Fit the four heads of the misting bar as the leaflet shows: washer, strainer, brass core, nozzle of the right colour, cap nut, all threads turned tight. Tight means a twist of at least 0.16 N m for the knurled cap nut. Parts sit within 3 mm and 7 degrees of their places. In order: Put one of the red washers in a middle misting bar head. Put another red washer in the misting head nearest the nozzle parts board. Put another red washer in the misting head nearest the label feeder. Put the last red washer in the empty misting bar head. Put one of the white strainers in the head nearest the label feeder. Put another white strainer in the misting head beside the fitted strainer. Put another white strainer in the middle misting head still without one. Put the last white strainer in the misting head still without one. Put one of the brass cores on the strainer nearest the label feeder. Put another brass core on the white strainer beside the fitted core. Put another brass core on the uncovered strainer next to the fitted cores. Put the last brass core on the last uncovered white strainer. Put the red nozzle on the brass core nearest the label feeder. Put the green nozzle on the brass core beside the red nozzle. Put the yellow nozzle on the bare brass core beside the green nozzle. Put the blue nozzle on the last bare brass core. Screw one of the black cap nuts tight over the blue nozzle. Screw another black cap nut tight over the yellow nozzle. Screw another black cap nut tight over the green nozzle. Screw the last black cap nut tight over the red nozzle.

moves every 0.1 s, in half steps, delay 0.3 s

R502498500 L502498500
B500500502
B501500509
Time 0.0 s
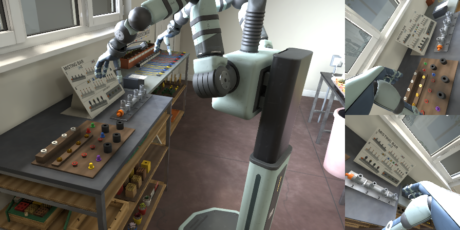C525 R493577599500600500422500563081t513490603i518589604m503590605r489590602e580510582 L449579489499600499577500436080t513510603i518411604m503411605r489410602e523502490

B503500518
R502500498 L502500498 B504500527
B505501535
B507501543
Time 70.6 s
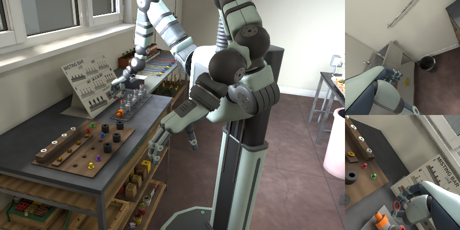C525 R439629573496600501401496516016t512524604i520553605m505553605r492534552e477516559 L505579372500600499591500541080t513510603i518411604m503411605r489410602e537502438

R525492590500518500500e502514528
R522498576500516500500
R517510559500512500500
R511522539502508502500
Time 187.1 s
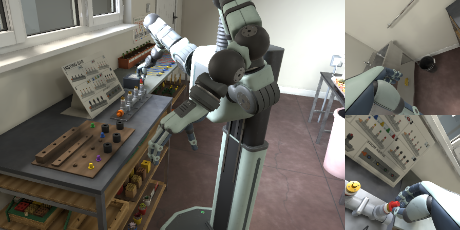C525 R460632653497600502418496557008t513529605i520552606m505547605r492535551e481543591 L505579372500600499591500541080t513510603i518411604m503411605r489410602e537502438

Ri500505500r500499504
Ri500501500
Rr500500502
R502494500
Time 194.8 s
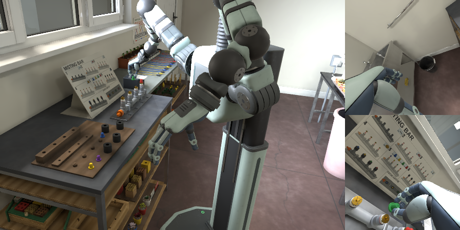C525 R452619627496600502413496548007t512527605i521547605m505545605r492534552e476525572 L505579373500600499591500541080t513510603i518411604m503411605r489410602e537502438

R504508500
hold
hold
R502506498
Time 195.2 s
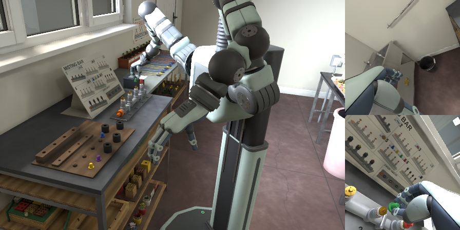C525 R454624631496600502414496551007t512527605i521547605m505545605r492535551e476529577 L505579372500600499591500541080t513510603i518411604m503411605r489410602e537502438

R502516498
R504522500
R504524500
R502522500
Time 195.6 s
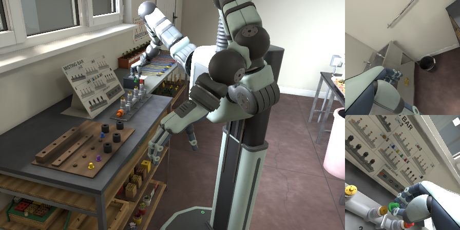C525 R454625631496600502414496551007t512527605i521547605m505545605r492535551e476529577 L505579372500600499591500541080t513510603i518411604m503411605r489410602e537502438

R502516500
R502510500
R504508498
R504504498
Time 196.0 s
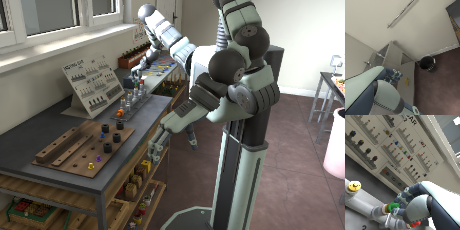C525 R454630631496600502414496551007t513527605i521547605m505545605r492535551e476532580 L505579372500600499591500541080t513510603i518411604m503411605r489410602e537502438

hold
hold
R502500500500498500500t500502500i499498500
Rt500501500i500499500m500499500
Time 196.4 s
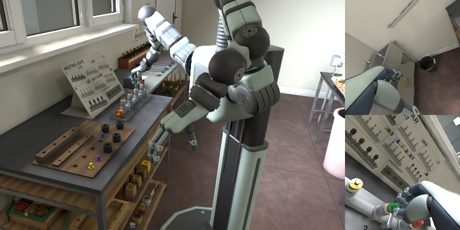C525 R454632631496600502414495550006t513527605i521547605m505545605r492535551e476534581 L505579372500600499591500541080t513510603i518411604m503411605r489410602e537502438

R502500500500498500500t500499500i500501500m500501500
hold
Rt500499500i500501500m500502500
Rt500498500i500502500m500502500
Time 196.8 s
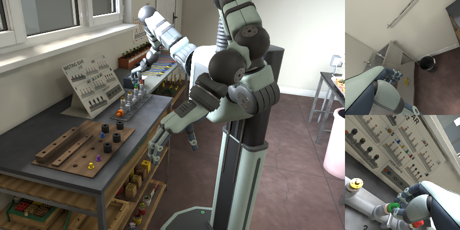C525 R454632631496600502413496550007t512527605i521548606m505545605r492535551e476534581 L505579372500600499591500541080t513510603i518411604m503411605r489410602e537502438

Rt500495500i500506499m500506500
Rt500492500i500510500m500511501r500499502
Rt500494500i499508500r500499503
Rt500498500m500507500r500499504
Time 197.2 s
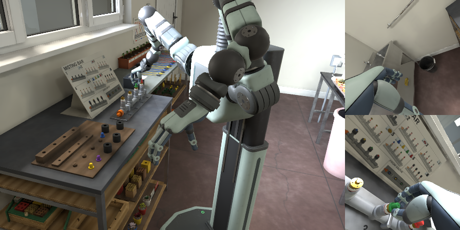C525 R454633631496600502413496549010t512526605i521549606m505547605r492535551e476534581 L505579372500600499591500541080t513510603i518411604m503411605r489410602e537502438

hold
R502492498
R502480498t501498500i500503500m500503500
R501466492500498500500m500503500
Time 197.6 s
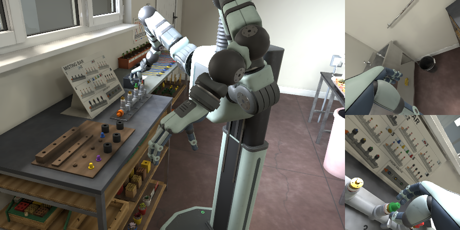C525 R454633631496600502413496549026t512519605i520558605m505558606r492534554e476534581 L505579372500600499591500541080t513510603i518411604m503411605r489410602e537502438

R500452474500494500500i500503500
R496452448500490500500
R490476421500484500500t500499500
R488498403500480500500
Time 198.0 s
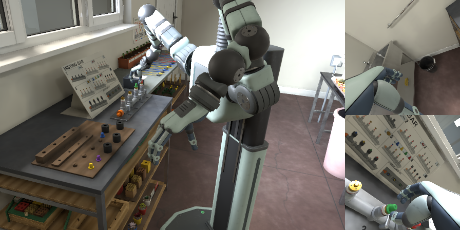C525 R454629631496600502413496549029t513518605i520560605m505561605r492534555e476531579 L505579372500600499591500541080t513510603i518411604m503411605r489410602e537502438

R486506399498478500500
R486508399498478500500
R488508397500478500500
R488506397500480500500e484494451
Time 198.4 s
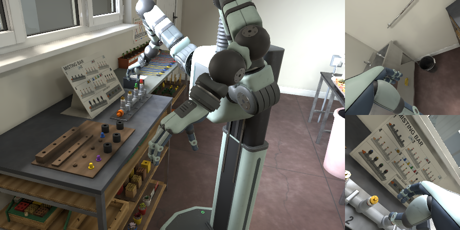C525 R452623614496600502408496538032t513517605i520562605m505562605r492534555e474525569 L505579372500600499591500541080t513510603i518411604m503411605r489410602e537502438

R488508397498480500500
R488510397498478500500
R488510399500478500500
R488510399500478502500
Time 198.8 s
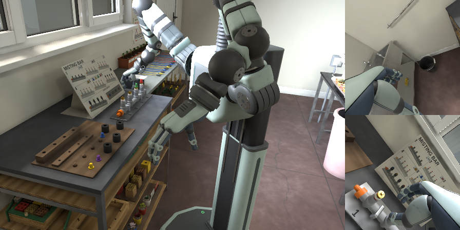C525 R448625592496600502403496523032t513517605i520562605m505562605r492534555e471522559 L505579372500600499591500541080t513510603i518411604m503411605r489410602e537502438

R488510399498478500500
R486512399498478500500
R486512399500480500500e485514417
R488512397500480500500e490516404
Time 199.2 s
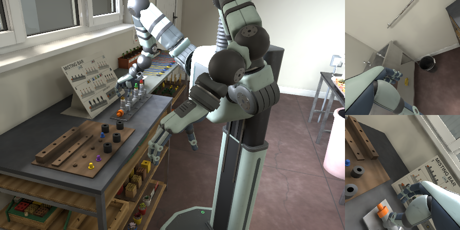C525 R445628569496600501400496506032t513517605i520562605m505562605r492534555e469521548 L505579372500600499591500541080t513510603i518411604m503411605r489410602e537502438

R488514397498478500500e496518402
R486514399498478500500
R486514399500478500500
R488512399500478502500
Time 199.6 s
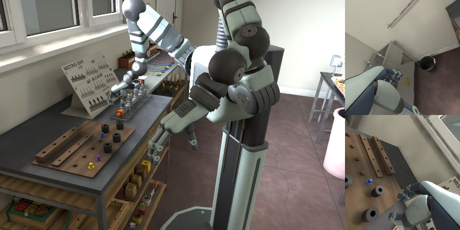C525 R442631546496600500401496490032t513517605i520562605m505562605r492534555e466523530 L505579372500600499591500541080t513510603i518411604m503411605r489410602e537502439

R488512399498480500500e534510421
R488514399498480500500e532496453
R486514401500478500500e524490478
R486514401500478500500e513492491
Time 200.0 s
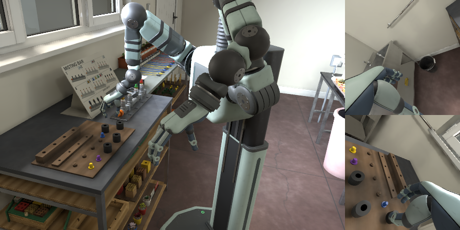C525 R439634523496600500404496473032t513517605i520562605m505562605r492534555e470527507 L505579372500600499591500541080t513510603i518411604m503411605r489410602e537502439

R486514401500478500500e502496502
R486514401500478500500e493502509
R486512403498480500500e488510505
R487512407498480500500e486518499
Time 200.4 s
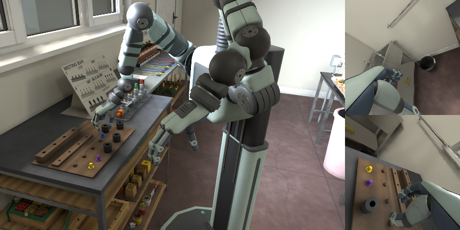C525 R436638500496600499409496458032t513517605i520562605m505562605r492534555e475526500 L505579372500600499591500541080t513510603i518411604m503411605r489410602e537502439

R489514417500482502500e489524487
R493518432500486502500e492528479
R496528452500490500500e486534481
R498532474500494500500e478534498
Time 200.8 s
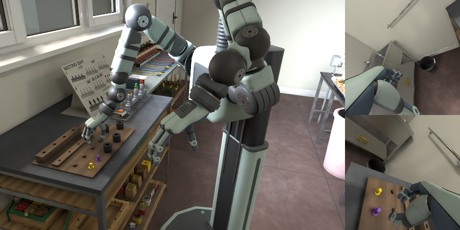C525 R432641478497600498417496444032t513517605i520562605m505562605r492534555e473528501 L505579372500600499591500541080t513510603i518411604m503411605r489410602e537502439

R499526492e477528508
R500518500e483520507
hold
hold
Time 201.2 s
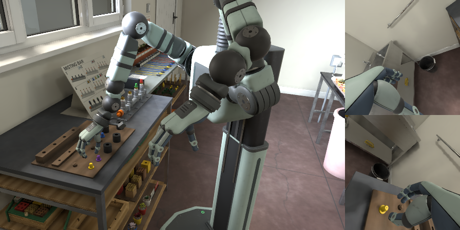C525 R431647467497600498422496437032t513517605i520562605m505562605r492534555e470534498 L505579372500600499591500541080t513510603i518411604m503411605r489410602e537502438

hold
hold
hold
hold
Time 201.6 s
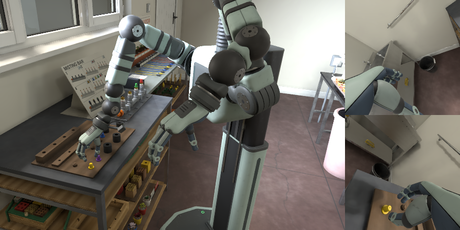C525 R431649467497600498422496437032t513517605i520562605m505562605r492534555e468536499 L505579372500600499591500541080t513510603i518411604m503411605r489410602e537502439

R502500504
hold
hold
R500508500t500502500i500499500m500499500
R500520500t500506500i500495500m500496500
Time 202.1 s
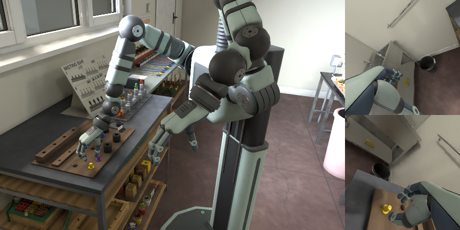C525 R431649467497600498422496437032t513517605i520562605m505562605r492534555e468536499 L505579372500600499591500541080t513510603i518411604m503411605r489410602e537502439

R500526502m500495500
R500528502t500506500i500495500m500495500
R500522502t500505500i500494500m500495500
R502512502t500504500i500495500m500495500
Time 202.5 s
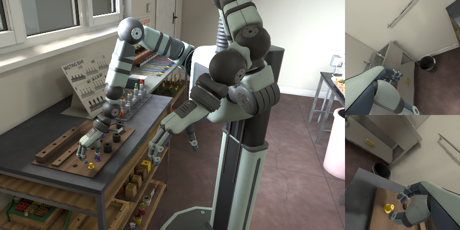C525 R431652467497600498422496437026t513520605i520559605m505559605r492534555e467538499 L505579372500600499591500541080t513510603i518411604m503411605r489410602e537502439

Rt500505500i500494500m500495500
R502500502t500505500i500494500m500495500
Rt500505500i500494500m500495500
Rt500501500i500499500m500495500
